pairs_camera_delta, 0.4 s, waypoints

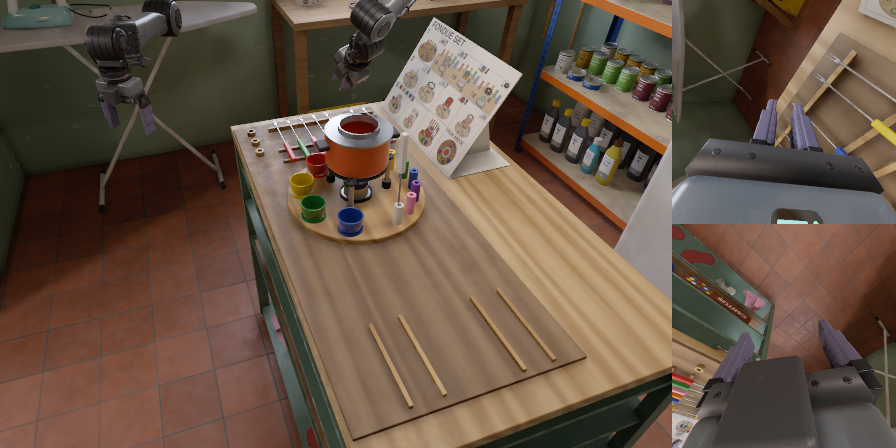R -514 -249 1219, 0 76 65, -95 -20 22, 94. L 14 -404 1376, -29 16 94, 55 84 3, 22. Base. Camera 735, 0 -76 -65

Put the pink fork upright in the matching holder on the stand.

R: position x=+0 y=+0 z=+0 | L: position x=-36 y=+38 z=-11 rotation rx=+8.0 ry=-2.9 rz=-27.3 | base forward=+0 left=+0 turn_left=+0.0
